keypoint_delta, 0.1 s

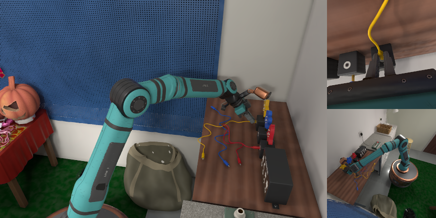R 429 824 1095, 65 75 -14, 21 1 98, 12. Base. Camera 873, -2 56 83, 100 3 0

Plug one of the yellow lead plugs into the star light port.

R501507499508494511503494489 B500500499
